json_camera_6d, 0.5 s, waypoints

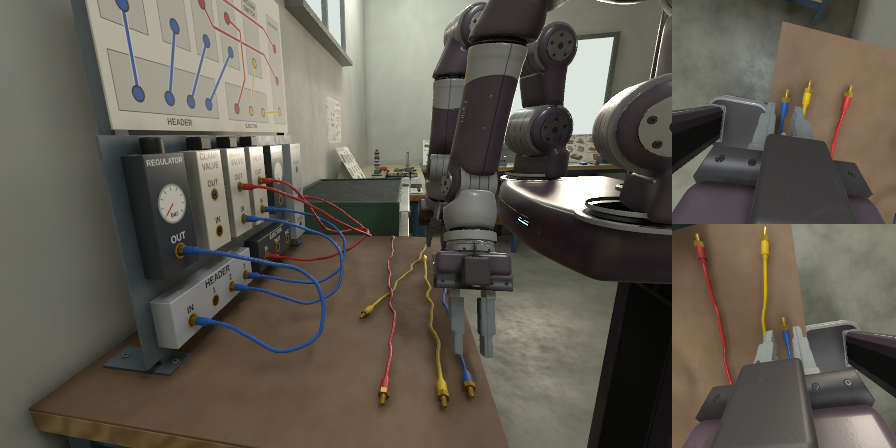R 265 44 874, 13 75 64, 98 1 -20, 25. L 181 162 441, -6 98 -18, -98 -2 20, 25. Base. Camera 330, -4 -97 -25
{"right": {"position": [0.265, 0.044, 0.874], "rotation": [0.162, -0.657, 0.736, 0.979, 0.011, -0.205], "gripper": 0.025}, "left": {"position": [0.181, 0.162, 0.441], "rotation": [-0.192, -0.186, -0.964, -0.980, -0.019, 0.199], "gripper": 0.025}, "base": [0.000, 0.000, 0.000]}

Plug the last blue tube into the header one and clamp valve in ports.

{"right": {"position": [0.272, 0.083, 0.882], "rotation": [0.149, -0.660, 0.736, 0.981, 0.005, -0.195], "gripper": 0.025}, "left": {"position": [0.178, 0.202, 0.444], "rotation": [-0.192, -0.190, -0.963, -0.980, -0.010, 0.197], "gripper": 0.025}, "base": [0.000, 0.000, 0.000]}
